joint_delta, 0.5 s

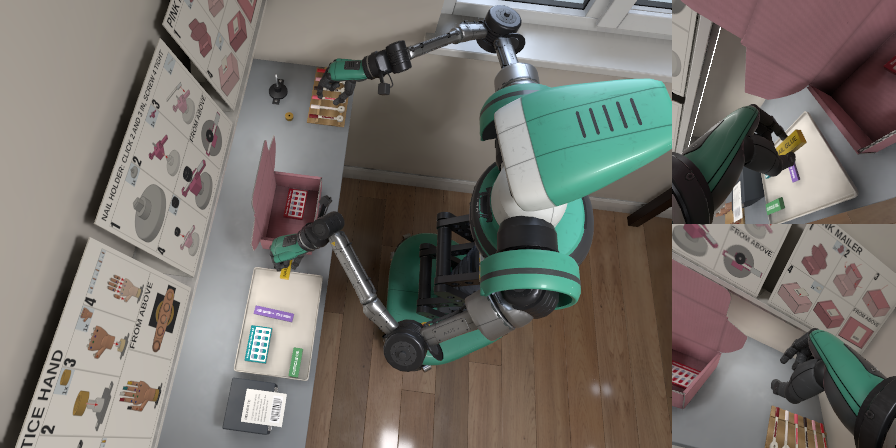R joints 32 84 -17 128 53 -53 56, 523 -288 270, 35 15 -92, 94 -7 35, 17, tips 15 24 124, 15 69 126, 6 43 75, -10 40 66, -22 39 60. L joints 56 27 -50 98 16 -96 36, 578 146 120, -1 32 -95, -100 1 1, 10, tips 15 -30 124, 16 -65 125, 6 -44 66, -10 -41 59, -21 -41 54. Torso joints 243. Base. Camera 439 517 1324, 2 -38 -92, -99 -12 3

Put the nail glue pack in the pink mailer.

R500499500500500500500499t500500501i500500500m500500500r500500500l501500499 L554308420341438489568490t500495499i500504499m500500500r500500500l501500500
